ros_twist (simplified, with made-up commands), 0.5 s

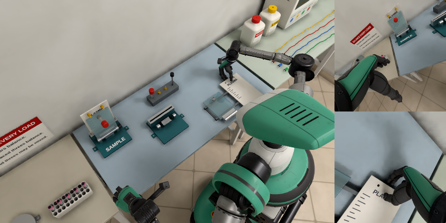R 455 -402 25, -54 11 -84, 82 -17 -55, 31, tips 15 23 124, 24 70 125, 6 70 125, -10 40 66, -21 39 59. L 336 467 221, 0 0 -100, -100 0 0, 96, tips 15 12 123, 21 -106 124, 4 -106 125, -13 -107 122, -28 -104 102. Base. Camera 79 531 1201, 36 -38 -85, -76 -65 -3

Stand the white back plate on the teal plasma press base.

right_twist: {linear: {x: -0.031, y: 0.005, z: 0.000}, angular: {x: 0.00, y: 0.00, z: 0.00}}
right_gripper: {position: 0.032}
right_thumb: {thumb_x: 0.000, thumb_y: 0.000, thumb_z: 0.000}
right_index: {index_x: 0.000, index_y: 0.000, index_z: 0.000}
right_middle: {middle_x: 0.000, middle_y: 0.000, middle_z: 0.000}
right_ring: {ring_x: 0.000, ring_y: 0.000, ring_z: 0.000}
right_little: {little_x: 0.000, little_y: 0.000, little_z: 0.000}
left_twist: {linear: {x: 0.000, y: 0.000, z: 0.000}, angular: {x: 0.00, y: 0.00, z: 0.00}}
left_gripper: {position: 0.096}
left_thumb: {thumb_x: 0.000, thumb_y: 0.000, thumb_z: 0.000}
left_index: {index_x: 0.000, index_y: 0.000, index_z: 0.000}
left_middle: {middle_x: 0.000, middle_y: 0.000, middle_z: 0.000}
left_ring: {ring_x: 0.000, ring_y: 0.000, ring_z: 0.000}
left_little: {little_x: 0.000, little_y: 0.000, little_z: 0.000}
cmd_vel: {linear: {x: 0.000, y: 0.000}, angular: {z: 0.000}}
